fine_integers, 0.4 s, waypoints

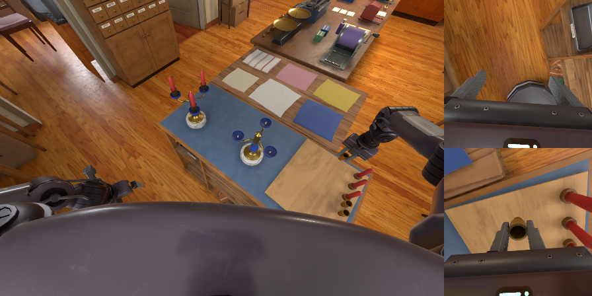R 499 -553 854, 0 0 -100, -74 -67 -1, 29. L 232 392 923, 25 18 -95, 58 -82 -1, 110. Base. Camera 118 3 1541, 48 4 -87, 8 -100 0
49901,-55344,85360,-28644,12770,-22,2926,23183,39157,92298,-28672,-9053,-4534,11000,0,0,0

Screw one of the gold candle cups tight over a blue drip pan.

57783,-47442,90309,-30979,5283,-108,2335,23328,39274,92221,-28685,-9054,-4521,11000,7,-1,-3
